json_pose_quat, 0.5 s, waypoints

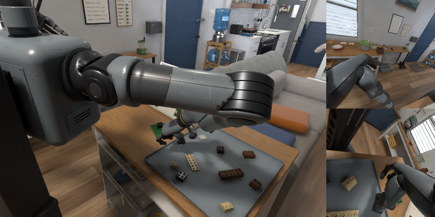R 371 -280 74, 29 -4 -96, -20 97 -10, 27, tips 18 16 108, 27 76 109, 6 44 75, -13 40 67. L 440 349 468, 66 -33 -67, -41 -91 5, 96, tips 17 13 122, 29 -106 123, 6 -107 125, -18 -107 121. Base. Camera -263 -501 617, 81 34 -48, 41 -91 4
{"right": {"position": [0.371, -0.280, 0.074], "rotation": [0.142, -0.109, 0.983, -0.037], "gripper": 0.027, "thumb": [0.018, 0.016, 0.108], "index": [0.027, 0.076, 0.109], "middle": [0.006, 0.044, 0.075], "ring": [-0.013, 0.040, 0.067]}, "left": {"position": [0.440, 0.349, 0.468], "rotation": [0.107, 0.895, -0.183, 0.392], "gripper": 0.096, "thumb": [0.017, 0.013, 0.122], "index": [0.029, -0.106, 0.123], "middle": [0.006, -0.107, 0.125], "ring": [-0.018, -0.107, 0.121]}, "base": [0.000, 0.000, 0.000]}

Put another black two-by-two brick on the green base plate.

{"right": {"position": [0.265, -0.361, 0.046], "rotation": [0.161, 0.119, 0.980, 0.009], "index": [0.026, 0.076, 0.109], "middle": [0.006, 0.044, 0.074], "ring": [-0.013, 0.041, 0.067]}, "left": {"position": [0.440, 0.349, 0.467], "rotation": [0.106, 0.895, -0.183, 0.392]}}
